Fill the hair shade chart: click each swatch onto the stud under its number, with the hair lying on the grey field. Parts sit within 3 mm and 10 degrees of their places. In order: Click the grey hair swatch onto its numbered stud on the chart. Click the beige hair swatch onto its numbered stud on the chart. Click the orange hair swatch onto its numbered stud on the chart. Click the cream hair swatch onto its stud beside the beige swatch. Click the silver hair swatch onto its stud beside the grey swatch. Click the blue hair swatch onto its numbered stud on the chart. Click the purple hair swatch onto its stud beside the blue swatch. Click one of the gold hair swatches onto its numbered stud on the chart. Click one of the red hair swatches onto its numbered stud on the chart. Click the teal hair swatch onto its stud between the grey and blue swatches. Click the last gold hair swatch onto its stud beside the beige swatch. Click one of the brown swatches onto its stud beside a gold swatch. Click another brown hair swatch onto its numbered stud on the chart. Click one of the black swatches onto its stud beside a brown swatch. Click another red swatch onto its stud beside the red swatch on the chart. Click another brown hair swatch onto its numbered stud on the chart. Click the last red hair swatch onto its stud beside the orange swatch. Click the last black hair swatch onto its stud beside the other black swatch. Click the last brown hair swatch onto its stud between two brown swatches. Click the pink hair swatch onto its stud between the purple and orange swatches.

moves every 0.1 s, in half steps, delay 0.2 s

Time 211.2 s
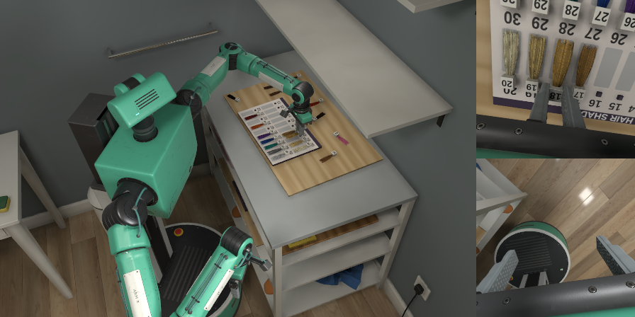C547 R481824420500600499472499404110e423806358 L545837596498600499461500592017e474772655

L497516500
L498518499
L498522499
L497528500
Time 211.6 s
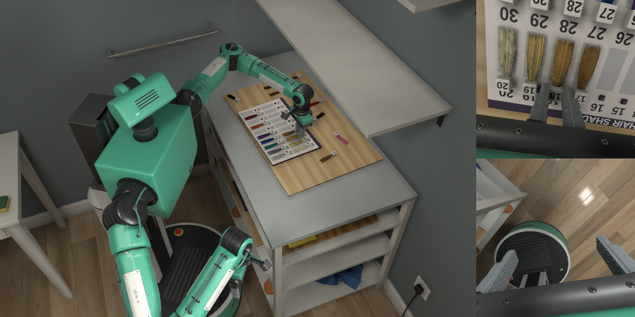C547 R481824420500600499472499404110e423806358 L545840596497600499460500592017e475773655

L497530500
L497526500
L497516500
L497506500
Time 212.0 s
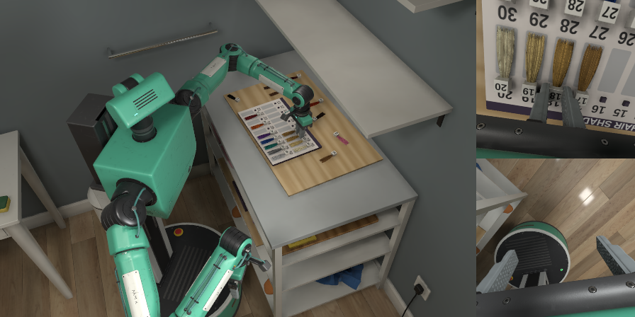C547 R481824420500600500472500404110e423806358 L545841596498600499460500592017e475773655

L497498500
L498492499
hold
hold
